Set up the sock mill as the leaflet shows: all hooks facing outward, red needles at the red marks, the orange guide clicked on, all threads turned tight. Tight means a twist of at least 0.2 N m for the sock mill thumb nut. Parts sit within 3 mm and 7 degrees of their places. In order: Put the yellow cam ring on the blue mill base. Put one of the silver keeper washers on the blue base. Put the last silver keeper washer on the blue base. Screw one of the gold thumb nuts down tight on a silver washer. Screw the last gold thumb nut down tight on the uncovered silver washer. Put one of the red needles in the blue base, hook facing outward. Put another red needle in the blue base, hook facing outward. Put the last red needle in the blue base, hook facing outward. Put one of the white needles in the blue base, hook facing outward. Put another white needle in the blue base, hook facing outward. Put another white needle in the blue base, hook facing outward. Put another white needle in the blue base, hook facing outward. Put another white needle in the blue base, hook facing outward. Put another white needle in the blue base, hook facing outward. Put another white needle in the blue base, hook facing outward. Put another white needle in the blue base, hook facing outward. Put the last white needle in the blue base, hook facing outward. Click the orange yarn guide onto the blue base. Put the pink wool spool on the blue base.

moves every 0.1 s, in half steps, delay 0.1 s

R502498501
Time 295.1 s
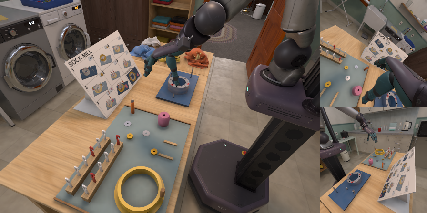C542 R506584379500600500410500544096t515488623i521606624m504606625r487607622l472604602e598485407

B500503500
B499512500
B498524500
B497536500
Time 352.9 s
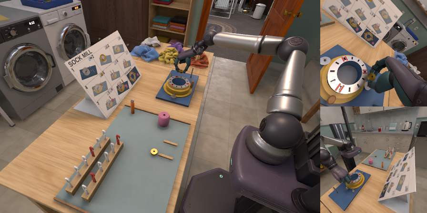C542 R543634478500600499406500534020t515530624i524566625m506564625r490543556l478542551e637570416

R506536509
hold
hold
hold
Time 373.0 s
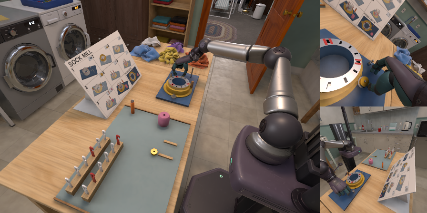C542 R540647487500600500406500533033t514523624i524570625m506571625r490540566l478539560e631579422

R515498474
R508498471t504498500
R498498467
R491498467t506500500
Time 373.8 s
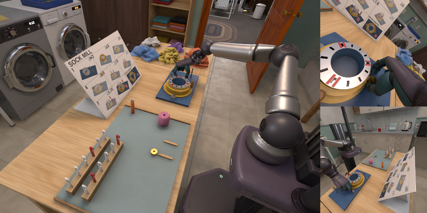C542 R544646480500600500406500533034t518522624i524571625m506571625r490540566l478539560e638576418

R526498522t497500500
R523498520
R526498515i499496500
R528498505
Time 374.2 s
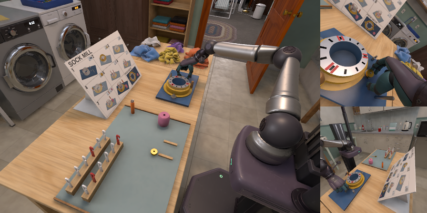C542 R549646483500600500406500533035t516523624i524575626m506571625r490540566l478539560e639578418

R532498500t499500500i499493499
R532498493i499491498e524502490
R513498502i500489498e507508500
R477498523i500490498e470518519
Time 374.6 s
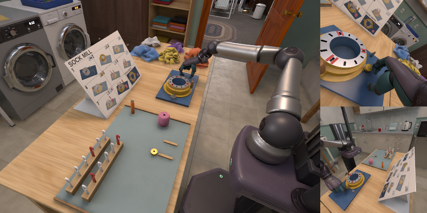C542 R554646484500600500406500534034t515523624i523573625m506571625r490540566l478539560e643578417

R438500530e437518532
R412500515i500501500e425508531
R424498491i501504501e444494518
R460496480i501505501e478490504
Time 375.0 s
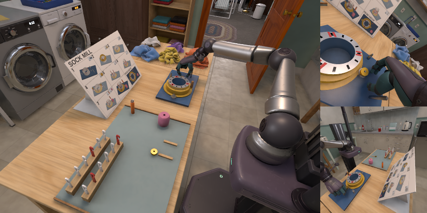C542 R543647488500600499406500533031t515523624i523566624m506571625r490540566l478539560e632580422

R497498479e506490495
R513498477e521492490
R512498475t503500500e521490490
R508498471t505498500e517488490
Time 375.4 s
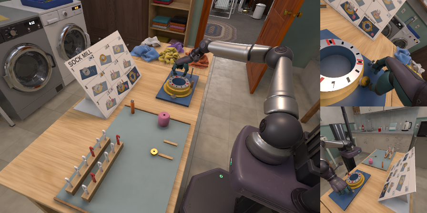C542 R542647485500600500406500533031t511524624i524570625m506571625r490540566l478539560e634578421

R500498468t507498500e514488490
R492498466e507488493
R501498474t508503500
R524498490t507506500
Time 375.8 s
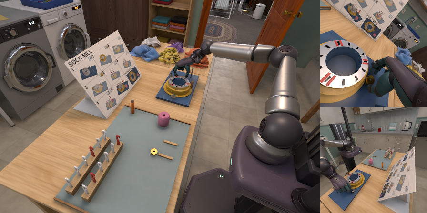C542 R542646480500600500406500533038t514518624i524570625m506571625r490540566l478539560e636576419

R540498508t504506500
R540498520t499502500
R527498521t496500500
R523498520
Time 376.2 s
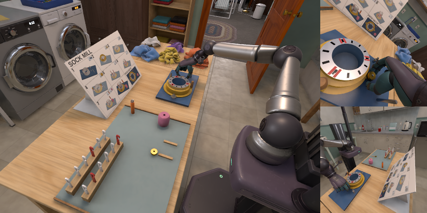C542 R547646482499600500406500533033t519524624i524573625m506571625r490540566l478539560e639577418

R526498515i499496500
R529498508
R532498500i498493499
R532498493i499491499
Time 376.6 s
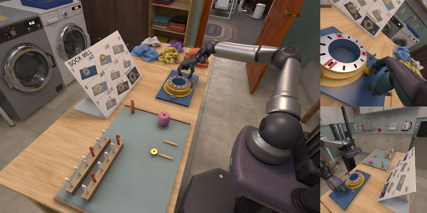C542 R551646484499600500406499533036t515523624i524577626m506571625r490540566l478539560e641578418

R513498502i499489499
R479498524i500490499
R440500531e440520531
R412500515i501502500e428512531
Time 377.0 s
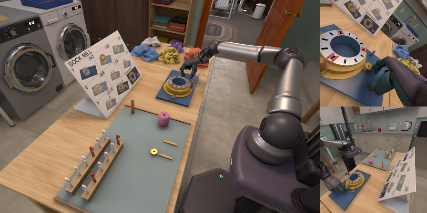C542 R553646486500600500406500533031t515523624i523567625m506571625r490540566l478539560e641579418

R422498490i501504500e446500519
R460496480i501505500e478490504
R497496479e506488495
R515498479e521490490
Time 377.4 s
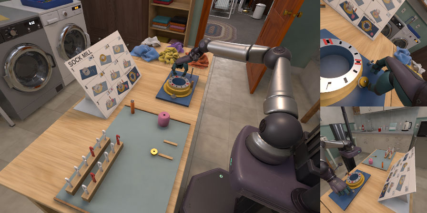C542 R540646487500600500406500533032t514524624i524570625m506571625r490540566l478539560e632579421

R512500475e521492490
R508500471t503498501
R500498468t505498501
R493498468t507499501
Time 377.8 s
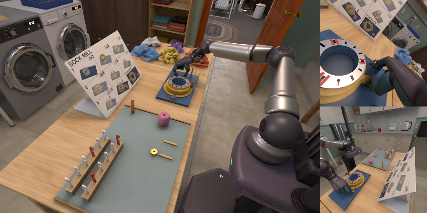C542 R543646483500600500406500533034t510522624i524571625m506571625r490540566l478539560e635577420

R495498475t508501500
R510498492t507505499
R521498505t504506499
R520498506t501505499
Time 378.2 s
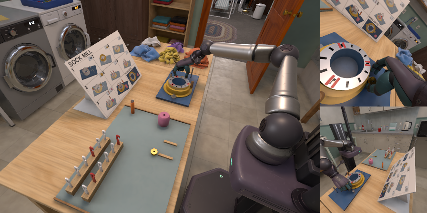C542 R543646480500600500406500533035t518521624i524571625m506571625r490540566l478539560e637576419

R511498502t498502500
Rt497500500
Rt497499500
hold
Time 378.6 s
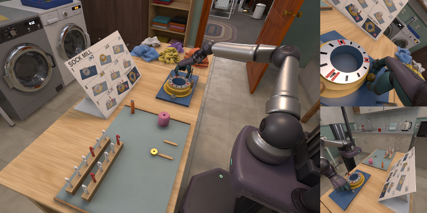C542 R545646481500600500406500533032t517524624i524571625m506571625r490540566l478539560e637576419

hold
R509498497
R517498497
R521498505
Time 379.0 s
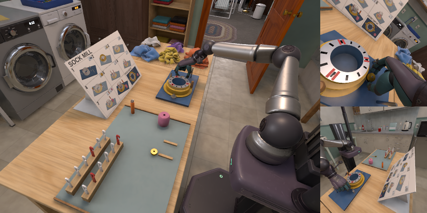C542 R546646481500600500406500533033t516523624i524571625m506571625r490540566l478539560e638576418

R520498514
R521500519
R524500519i499497500
R527498511i499495500
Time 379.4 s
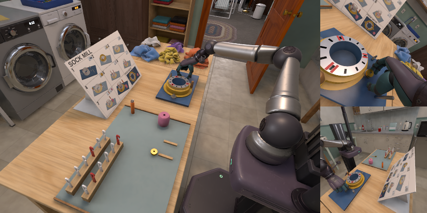C542 R548647483500600500406500533035t515523624i525575625m506571625r490540566l478539560e639577418

R528498502i499493500
R531498494i499492499
R526498494i499490499e520504492
R497498512i500490498e489512509
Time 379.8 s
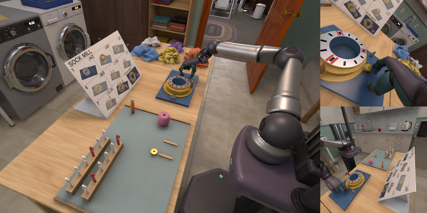C542 R554647484500600500406500534033t515523624i523571626m506571625r490540566l478539560e642578417

R461498529i500495499e457518524
R443500502i501501500e458504519
R449500461i500504500e482484502
R469496450501490498500i500504500
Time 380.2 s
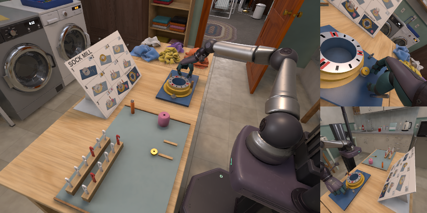C542 R546647485500600499406500533032t515523624i524568625m506571625r490540566l478539560e637579420

R487496467500478500500i500503500
R495496489500468500500
R499498497500466500500
R499496497502464501500
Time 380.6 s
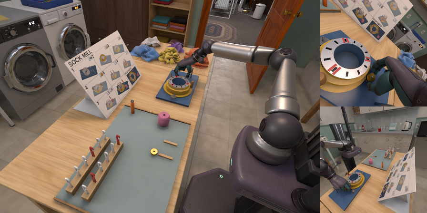C542 R544646481500600500402500518033t515523624i523571625m506571625r490540566l478539560e637582421

R499498497500468500500
R499498497500476500500
hold
hold
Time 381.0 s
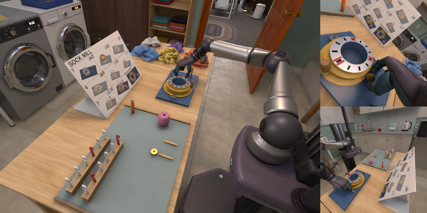C542 R544646481500600500400500503033t515523624i524571625m506571625r490540566l478539560e635586422

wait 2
Rt500504500i500497500m500496500
hold
Rm500496500
Rt499499500i500497500m500496500
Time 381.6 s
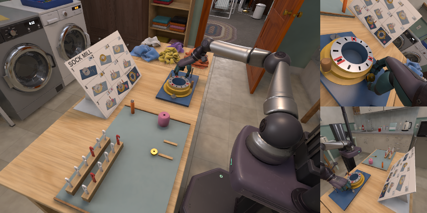C542 R544646481500600500400500503028t516526624i524568625m506568625r490540566l478539560e635586423

Rm500496500
Ri500497500m500496500
Rt500499500i500497500m501496500
Rm501496500
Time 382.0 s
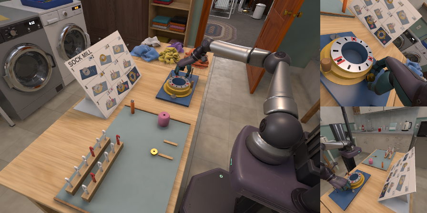C542 R544646481500600500400500503025t515524624i524565625m506563625r490540566l478539560e635586422

Ri500497500m500496500
Ri500497500m500501500
Ri500501500m500499499
Rt501510498i499497499m500495498r500500499l500501499
Rt501516496i499494498m499492497r500500497l501500497
hold
Rt501516496i499493498m499491496r500500497l501501497
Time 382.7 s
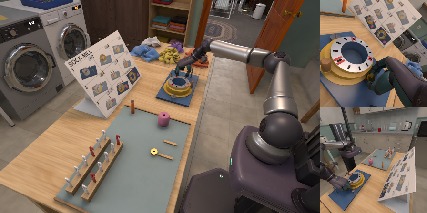C542 R544646481500600500400500503020t515527624i523563625m506561625r490540564l479539558e635586422

Rt502519495i499491497m500490496r500500497l501501497
R501498498500506500500t502520494i499490497m500489495
R501498498500514500500t502521494i498489497m500488495r500500497l500500498
R501498498500520500500r500500497l500500498
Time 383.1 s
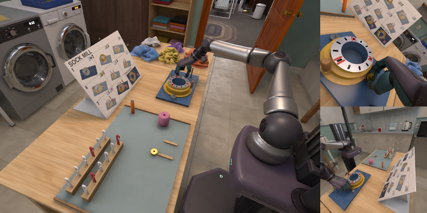C542 R544646481500600500400500504019t515528624i524563625m506560625r490540561l479540555e635585422

R501498498500524500500l500500498
R501498498500526500500r500501497l500501498e511480491
R501498498502526501500
R501498498502526501500
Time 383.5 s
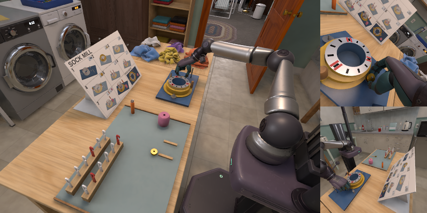C542 R544646481500600499402500518019t514527624i523562625m506560625r490541558l479540552e637581421

R501498498500526500500r499501499l500501499
R501498498500526500500
R502498501500526500500
R503498499500526500500t505525492i498488496m499487494r500502499
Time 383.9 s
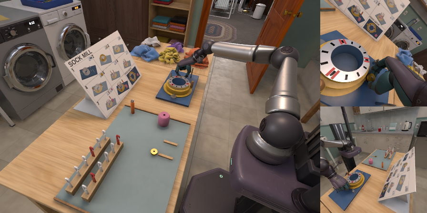C542 R544646481500600499405500532019t514527624i523562625m506560625r490542556l478542551e637577419

R503498499500526500500t505528490i498487495m499486493
R501498498502526501500t505531488i498485494m499485492
R500498500502528501500
R501498498501528498500m499485493
